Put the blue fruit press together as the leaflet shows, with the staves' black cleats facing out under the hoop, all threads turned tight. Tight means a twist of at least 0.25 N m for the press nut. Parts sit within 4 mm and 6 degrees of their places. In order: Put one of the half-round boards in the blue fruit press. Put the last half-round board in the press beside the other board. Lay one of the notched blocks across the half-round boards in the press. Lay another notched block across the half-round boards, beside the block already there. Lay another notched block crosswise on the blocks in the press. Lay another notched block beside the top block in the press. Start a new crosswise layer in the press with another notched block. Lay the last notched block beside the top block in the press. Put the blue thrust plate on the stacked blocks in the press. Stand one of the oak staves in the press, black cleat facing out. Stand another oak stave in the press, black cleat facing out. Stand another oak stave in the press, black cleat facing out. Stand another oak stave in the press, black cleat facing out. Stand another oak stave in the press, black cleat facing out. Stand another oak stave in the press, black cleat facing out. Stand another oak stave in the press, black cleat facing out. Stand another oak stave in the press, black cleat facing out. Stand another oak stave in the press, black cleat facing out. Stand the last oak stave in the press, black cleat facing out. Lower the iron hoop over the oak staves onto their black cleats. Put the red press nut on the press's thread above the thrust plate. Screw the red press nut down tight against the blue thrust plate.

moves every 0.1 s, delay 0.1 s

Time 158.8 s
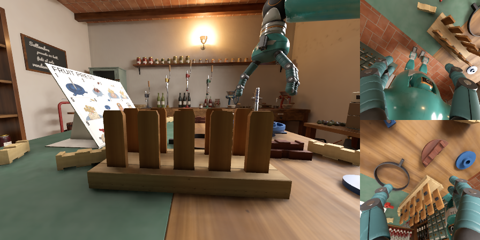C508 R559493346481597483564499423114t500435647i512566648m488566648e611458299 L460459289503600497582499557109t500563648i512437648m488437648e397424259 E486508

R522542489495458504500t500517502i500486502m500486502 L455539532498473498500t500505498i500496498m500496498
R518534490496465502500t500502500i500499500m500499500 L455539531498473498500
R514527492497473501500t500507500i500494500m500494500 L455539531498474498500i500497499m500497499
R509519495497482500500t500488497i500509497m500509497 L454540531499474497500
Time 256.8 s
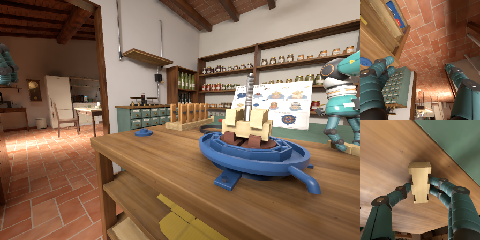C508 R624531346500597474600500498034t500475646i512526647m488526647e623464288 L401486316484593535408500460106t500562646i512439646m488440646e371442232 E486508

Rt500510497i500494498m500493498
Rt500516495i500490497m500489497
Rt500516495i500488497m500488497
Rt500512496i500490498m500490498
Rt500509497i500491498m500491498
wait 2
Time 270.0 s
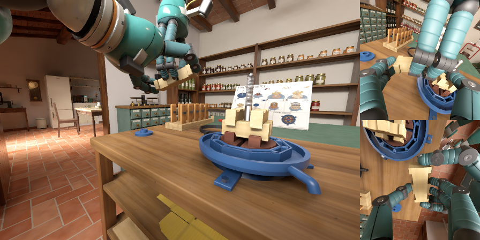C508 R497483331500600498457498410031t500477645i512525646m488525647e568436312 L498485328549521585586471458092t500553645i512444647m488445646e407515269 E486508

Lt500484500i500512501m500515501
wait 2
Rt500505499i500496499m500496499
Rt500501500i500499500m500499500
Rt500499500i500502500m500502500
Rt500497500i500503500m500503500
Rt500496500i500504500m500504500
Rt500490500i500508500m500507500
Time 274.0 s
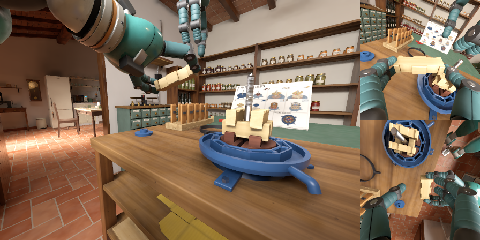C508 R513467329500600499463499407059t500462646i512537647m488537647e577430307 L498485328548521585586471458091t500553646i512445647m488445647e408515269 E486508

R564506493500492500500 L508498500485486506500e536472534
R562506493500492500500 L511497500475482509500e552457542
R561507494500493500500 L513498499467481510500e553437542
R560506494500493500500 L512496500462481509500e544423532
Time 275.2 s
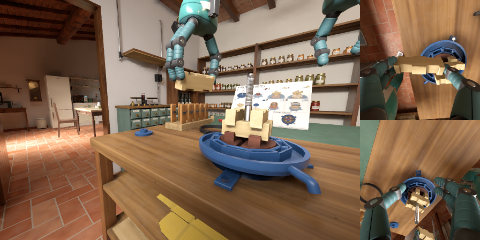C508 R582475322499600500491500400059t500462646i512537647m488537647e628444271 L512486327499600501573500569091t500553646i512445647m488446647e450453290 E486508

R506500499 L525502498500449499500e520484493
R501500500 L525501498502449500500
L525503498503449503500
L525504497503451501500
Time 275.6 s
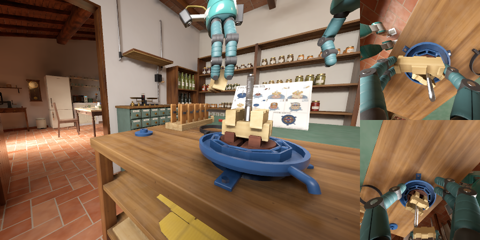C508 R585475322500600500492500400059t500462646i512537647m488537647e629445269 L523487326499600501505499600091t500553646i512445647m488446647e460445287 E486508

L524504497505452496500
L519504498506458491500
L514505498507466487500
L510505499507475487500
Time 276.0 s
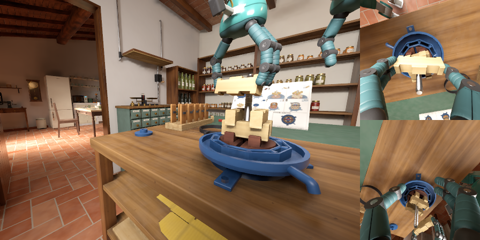C508 R585475322500600500492500400059t500462646i512537647m488537647e629445269 L533489325504600508442496582091t500553646i512445647m488446647e465444286 E486508

L507505499505483490500
L504503499503490494500
hold
L500500500500499499500
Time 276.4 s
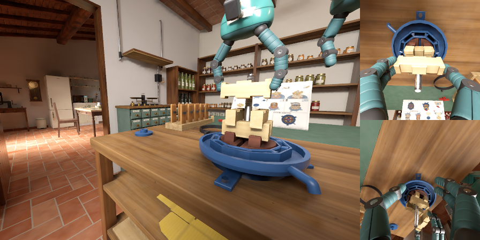C508 R585475322500600500492500400059t500462646i512537647m488537647e629445269 L536490324515598517425500567091t500553646i512445647m488446647e458445287 E486508

L500500501500499500500
hold
L500500500
hold
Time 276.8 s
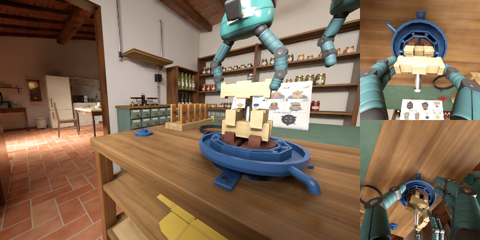C508 R585475322500600500492500400059t500462646i512537647m488537647e629445269 L536490324514597517425500566091t500553646i512445647m488446647e458445288 E486508

hold
L504504503501502498500
L507508506502503496500
L505511504501502497500
L502511501
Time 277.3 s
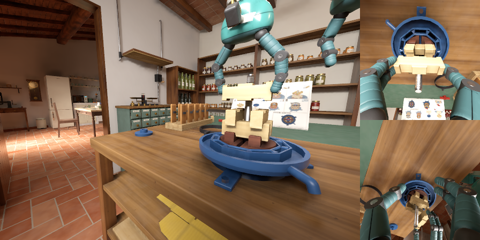C508 R585475322500600500492500400059t500462646i512537647m488537647e629445269 L538492326518597518427501568091t500553646i512445647m488446647e457447288 E486508

L500511500
L500511500
L500510500
L500508500
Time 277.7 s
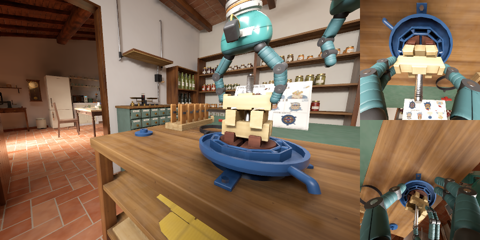C508 R585475322500600500492500400059t500462646i512537647m488537647e629445269 L538497326519597518427501568091t500553646i512445647m488446647e457449289 E486508

L500505500
hold
L500501500
hold
hold
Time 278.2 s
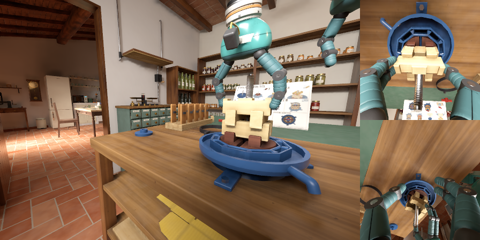C508 R585475322500600500492500400059t500462646i512537647m488537647e629445269 L538499326519597518427501568092t500554645i512445647m488445647e457450289 E486508

Lt500492500i500505500m500507500
L500500500t500501500i500500501m500500501
Lt500502500i500498500m500498500
Lt500502500i500497500m500497500
L500499500t500503500i500496500m500497500
L500496500t500509500i500492500m500493500
L500489500t500513500i500490500m500490500
L497483500t500510500
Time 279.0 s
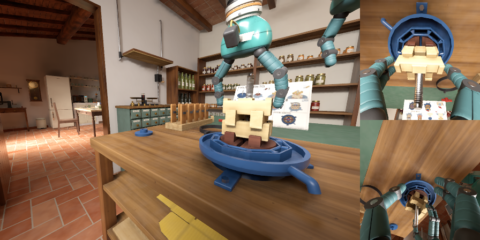C508 R585475322500600500492500400059t500462646i512537647m488537647e629445269 L538498326519597518427501568105t500561646i512438647m488439647e457450289 E486508

L481481498500496499500
L462483497501491499500
L446489496501487500500
L438494495501485500500
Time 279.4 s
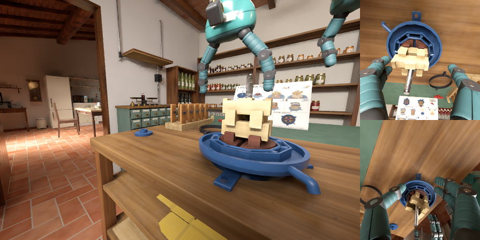C508 R585475322500600500492500400059t500462646i512537647m488537647e629445269 L523490325517596521419501559119t500568645i512432647m488433647e442445289 E486508

L435497494501484500500
L435497494502484500500
L435497494501484500500
L435498494501484500500
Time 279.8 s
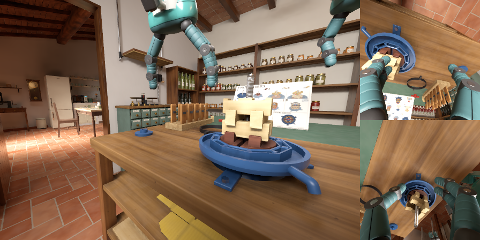C508 R585475322500600500492500400059t500462646i512537647m488537647e629445269 L498488323513595527409501541119t500568645i512432647m488433647e423444285 E486508

L435499494501484500500
L436499494501484500500
L435498495501484500500
L435498495501484501500
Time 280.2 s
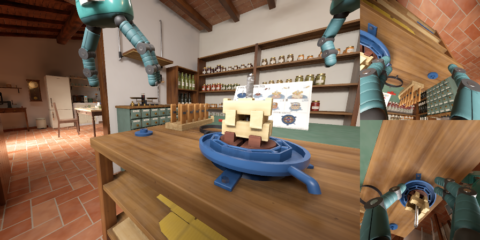C508 R585475322500600500492500400059t500462646i512537647m488537647e629445269 L469488321507595532402501517119t500568645i512432647m488433647e400444274 E486508

L435499494501483501500
L436499494502484501500
L436498495502484501500e470499459
L436499495501484501500
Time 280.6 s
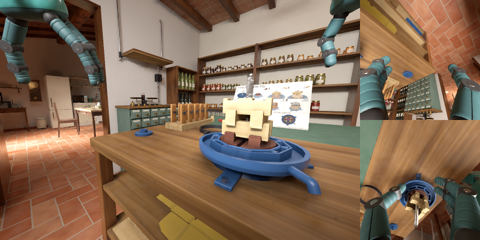C508 R585475322500600500492500400059t500462646i512537647m488537647e629445269 L440487319498594535400501493119t500568645i512432647m488433647e383445258 E486508

L438498495501484501500
L440499495501485501500
L448499495501487501500
L458499496501490501500
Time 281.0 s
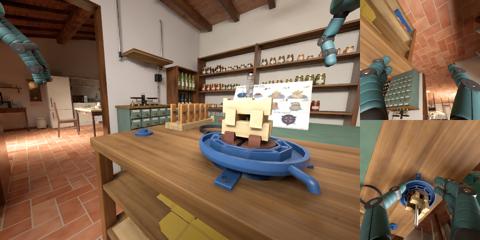C508 R585475322500600500492500400059t500462646i512537647m488537647e629445269 L413486317489593535405500470119t500568645i512432647m488433647e373446241 E486508

L470499498501493501500
L480499499500495501500
L490500499500497500500
hold
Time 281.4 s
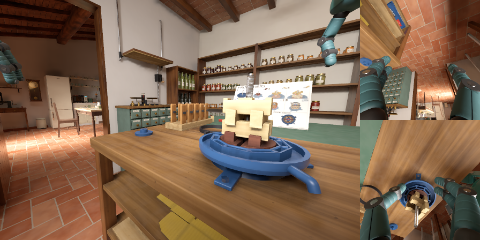C508 R585475322500600500492500400059t500462646i512537647m488537647e629445269 L401486316485593535408500460119t500568645i512432647m488433647e370447233 E486508

hold
hold
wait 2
B501501500
B504503500
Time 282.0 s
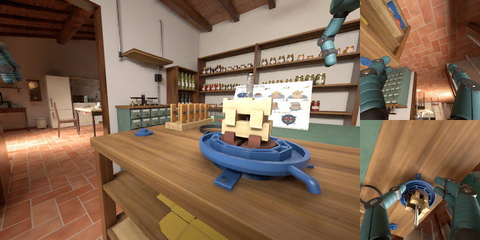C508 R585475322500600500492500400059t500462646i512537647m488537647e629445269 L401486316485593535408500460119t500568645i512432647m488433647e370447233 E486508

B507506500
B512509500
L499501501 B516512500
B520516500
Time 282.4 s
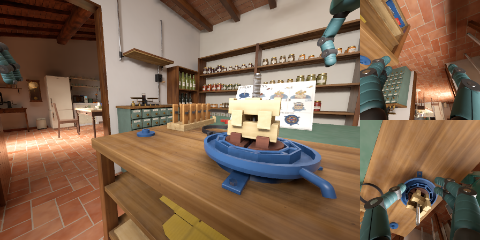C508 R585475322500600500492500400059t500462646i512537647m488537647e629445269 L401486316485593535408500460119t500568645i512432647m488433647e370447234 E486508

B523519500
B527522500
B530524500
B533526500
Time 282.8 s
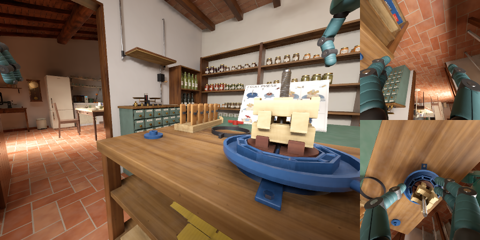C508 R585475322500600500492500400059t500462646i512537647m488537647e631445268 L401486316485593535408500460119t500568645i512432647m488433647e372447232 E486508

R500500501 B536528500
B538531500
B541533500
B543534500
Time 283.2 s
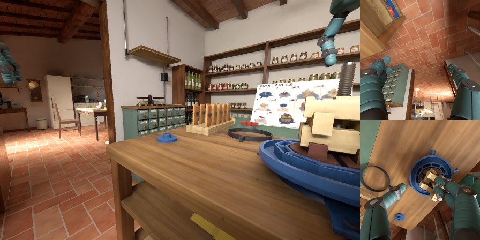C508 R585475322500600500492500400059t500462646i512537647m488537647e629445269 L401486316485593535408500460119t500568645i512432647m488433647e370447234 E486508

B545536500
B546537500
B548538500
B548538500
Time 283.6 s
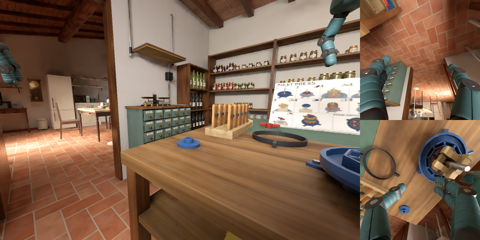C508 R585475322500600500492500400059t500462646i512537647m488537647e632445267 L401486316485593535408500460119t500568645i512432647m488433647e372447232 E486508

B549539500
B549539500
B548539500
B548538500
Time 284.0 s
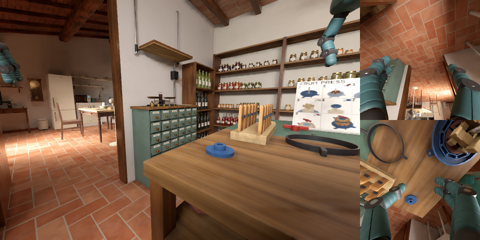C508 R585475322500600500492500400059t500462646i512537647m488537647e629445269 L401486316485593535408500460119t500568645i512432647m488433647e370447233 E486508

B548538500
B546537500
B545536500
B543534500
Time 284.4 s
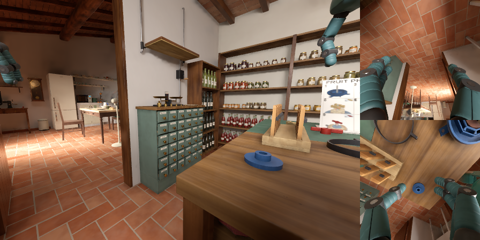C508 R585475322500600500492500400059t500462646i512537647m488537647e632445267 L401486316485593535408500460119t500568645i512432647m488433647e373447231 E486508

B541533500
B539531500
B536529500
B533526500
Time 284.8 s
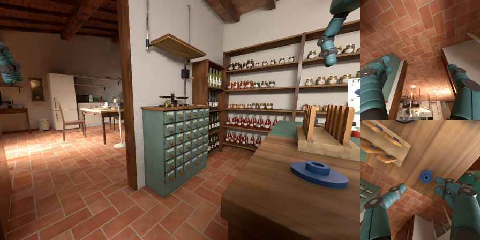C508 R585475322500600500492500400059t500462646i512537647m488537647e631445267 L401486316485593535408500460119t500568645i512432647m488433647e372447232 E486508

B530524500
B526521500
B523518500
B520516500
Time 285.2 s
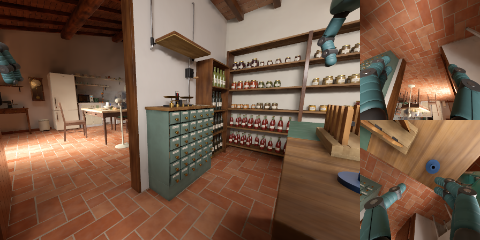C508 R585475322501600500492500400059t500462646i512537647m488537647e629445269 L401486316485593535408500460119t500568645i512432647m488433647e370447233 E486508

B516513500
B512509500
B508506500
hold
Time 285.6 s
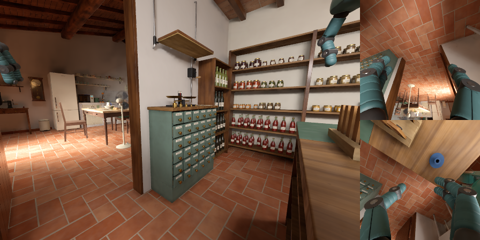C508 R585475322501600500492500400059t500462646i512537647m488537647e630445268 L401486316485593535408500460119t500568645i512432647m488433647e371447233 E486508

hold
hold
hold
hold
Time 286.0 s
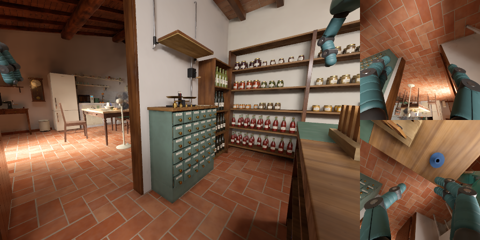C508 R585475322500600500492500400059t500462646i512537647m488537647e629445269 L401486316485593535408500460119t500568645i512432647m488433647e370447234 E486508

hold
B500501499
B501502495
B503504490
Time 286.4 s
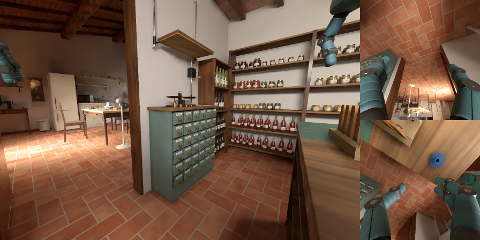C508 R585475322500600500492500400059t500462646i512537647m488537647e629445269 L401486316485593535408500460119t500568645i512432647m488433647e370447233 E486508

B504507484
B506509479
B507511474
B508513470
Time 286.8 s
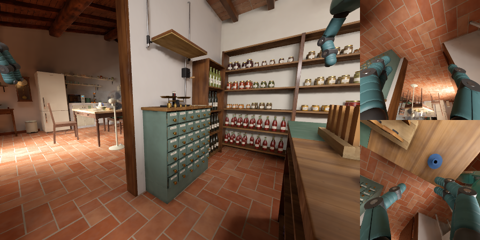C508 R585475322500600500492500400059t500462646i512537647m488537647e629445270 L401486316485593535408500460119t500568645i512432647m488433647e370447232 E486508

B509516465
B511518460
B513519455
B514521451
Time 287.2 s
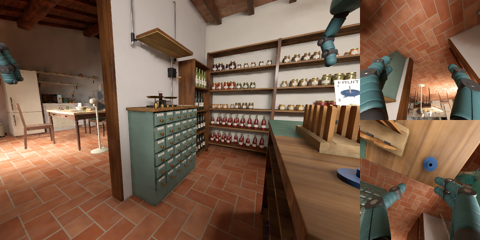C508 R585475322500600500492500400059t500462646i512537647m488537647e629445271 L401486316485593535408500460119t500568645i512432647m488433647e371447231 E486508

B515523447
B515524443
B517525440
B518527435
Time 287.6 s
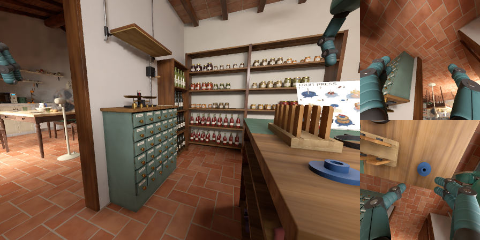C508 R585475322500600500492500400059t500462646i512537647m488537647e629445271 L401486316485593535408500460119t500568645i512432647m488433647e371447230 E486508

B519529432
B520530430
B521531427
B522532424
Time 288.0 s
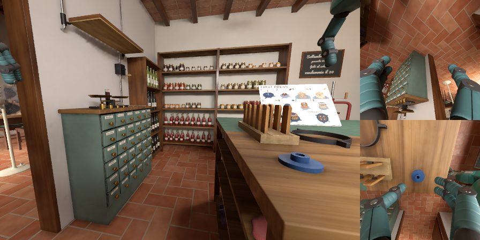C508 R585475322500600500492500400059t500462646i512537647m488537647e629445272 L401486316485593535408500460119t500568645i512432647m488433647e371447229 E486508

B523533421
B523534419
B523535418
B524535417
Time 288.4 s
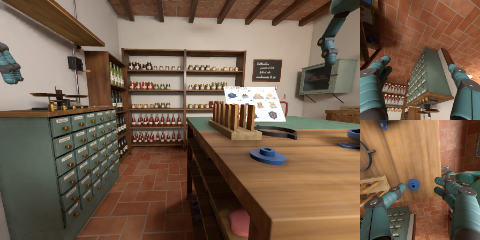C508 R585475322500600500492500400059t500462646i512537647m488537647e629445272 L401486316485593534408500460119t500568645i512432647m488433647e371447229 E486508

B525535415
B525536414
B525536415
B525536415
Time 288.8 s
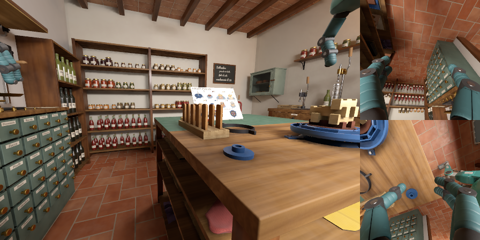C508 R585475322500600500492500400059t500462646i512537647m488537647e629445272 L401486316485593534408500460119t500568645i512432647m488433647e372447229 E486508

B525536414
B524535415
B524535416
B524535417
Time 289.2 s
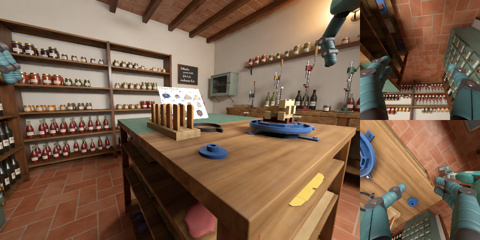C508 R585475322500600500492500400059t500462646i512537647m488537647e629445272 L401486316485593534408500460119t500568645i512432647m488433647e371447229 E486508

B524535418
B523534420
B523533421
B522532423
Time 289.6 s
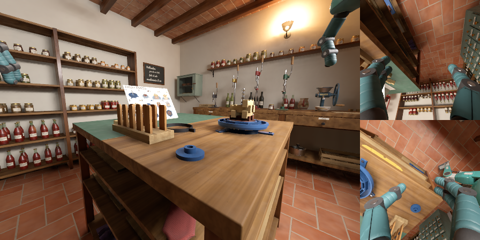C508 R585475322500600500492500400059t500462646i512537647m488537647e629445272 L401486316485593535408500460119t500568645i512432647m488433647e371447229 E486508

B521531427
B520530430
B519529432
B518527435
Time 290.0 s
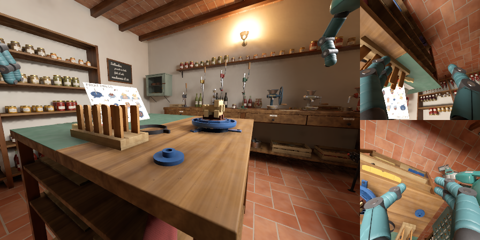C508 R585475322500600500492500400059t500462646i512537647m488537647e629445272 L401486316485593535408500460119t500568645i512432647m488433647e371447230 E486508

B517526439
B516524443
B515523446
B514521451
